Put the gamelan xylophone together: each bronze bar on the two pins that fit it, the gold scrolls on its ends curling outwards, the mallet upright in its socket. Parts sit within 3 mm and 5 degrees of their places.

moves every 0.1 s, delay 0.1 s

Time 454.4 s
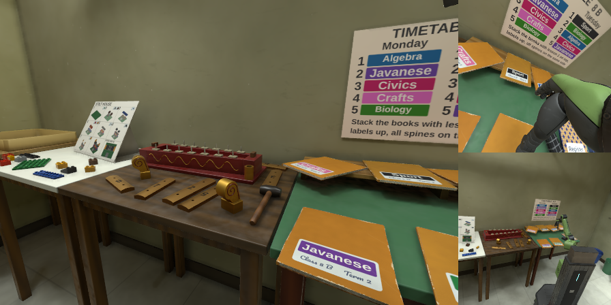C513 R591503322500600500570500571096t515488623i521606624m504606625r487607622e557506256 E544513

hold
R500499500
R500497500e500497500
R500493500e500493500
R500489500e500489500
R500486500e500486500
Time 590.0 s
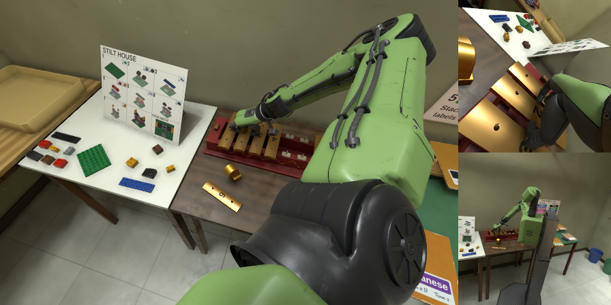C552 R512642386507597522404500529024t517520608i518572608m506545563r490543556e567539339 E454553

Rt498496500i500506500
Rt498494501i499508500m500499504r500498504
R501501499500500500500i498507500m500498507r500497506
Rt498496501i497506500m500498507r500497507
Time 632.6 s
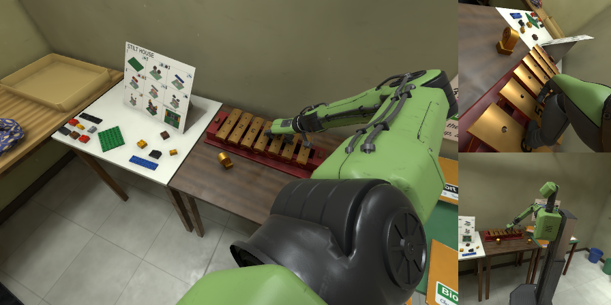C553 R547657390511596524409500542021t516522607i518571608m506545563r490543556e582555326 E454553

Rt501500500i501500500
Rt501498500i501502500
R500500500t500496500i500503500
Rt498495500i499505500
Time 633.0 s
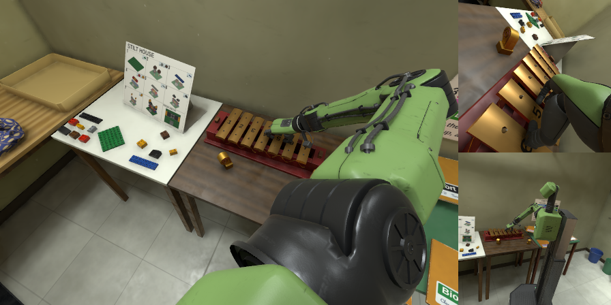C552 R547656391511596524409500542021t516521607i518571608m506545563r490543556e582555326 E454553

Rt498495500i499506500m500499504r500499503
Rt499496500i499505500m500500506r500499505
Ri499504500m500500507r500499505
Rt502498500i498503500m500500506r500499505
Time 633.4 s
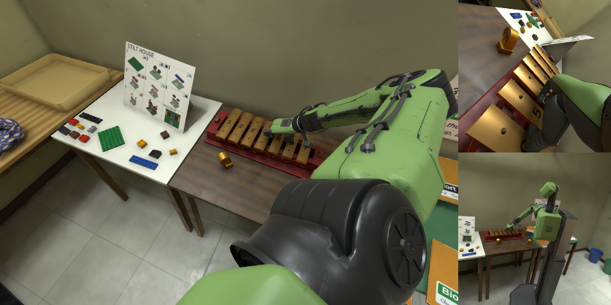C552 R547656391511596524409500542029t514516607i517576608m506544566r490542558e582555326 E454553

Rt503499500m500499505r500499505
Rr500499504
Rt503500499m500500502r500499503
Ri499501500
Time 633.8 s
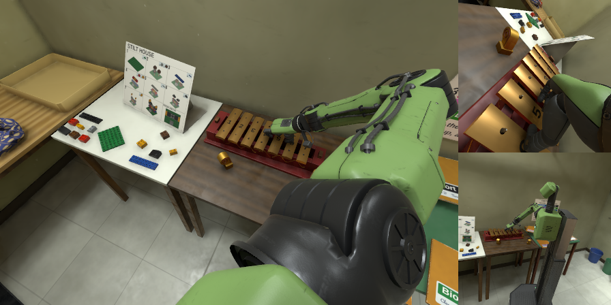C552 R547656391511596524409500541030t515516607i516578607m506543573r490541565e582555326 E454553

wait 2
R500497499e500497499
R500490499i499500500e500490499
R499483499t500500499e500484500
R499481499t499500500i500499500e500482500
